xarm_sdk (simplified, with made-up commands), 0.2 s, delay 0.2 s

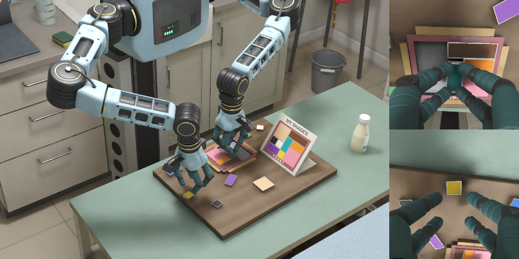R 448 -267 66, 0 10 -99, -100 -1 0, 28, tips 18 -22 131, 19 22 131, -19 22 131, -19 -23 131. L 408 -77 60, 0 0 -100, -12 -99 0, 5, tips 19 12 131, 19 -9 131, -19 -11 130, -19 10 131. Base. Camera 1294 -1113 1154, -56 56 -61, 71 71 0
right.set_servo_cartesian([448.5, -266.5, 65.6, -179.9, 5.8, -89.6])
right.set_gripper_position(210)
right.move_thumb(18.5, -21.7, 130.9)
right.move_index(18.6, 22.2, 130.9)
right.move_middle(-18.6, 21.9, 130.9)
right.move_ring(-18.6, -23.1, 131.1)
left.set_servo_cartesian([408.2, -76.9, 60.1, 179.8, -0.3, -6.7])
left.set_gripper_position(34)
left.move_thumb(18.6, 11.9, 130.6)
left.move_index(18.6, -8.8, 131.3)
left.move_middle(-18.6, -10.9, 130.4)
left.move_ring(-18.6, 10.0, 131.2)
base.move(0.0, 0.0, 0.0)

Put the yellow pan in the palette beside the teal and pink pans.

right.set_servo_cartesian([448.2, -266.1, 46.6, -179.9, 5.8, -89.6])
right.set_gripper_position(121)
right.move_thumb(18.5, -15.4, 131.1)
right.move_index(18.6, 15.2, 130.9)
right.move_middle(-18.6, 15.0, 131.0)
right.move_ring(-18.6, -16.0, 130.9)
left.set_servo_cartesian([409.0, -77.4, 49.4, 179.8, -0.3, -6.4])
left.set_gripper_position(0)
left.move_thumb(18.6, 4.4, 127.8)
left.move_index(18.6, 5.2, 124.5)
left.move_middle(-18.6, 0.7, 125.6)
left.move_ring(-18.6, -2.4, 125.7)
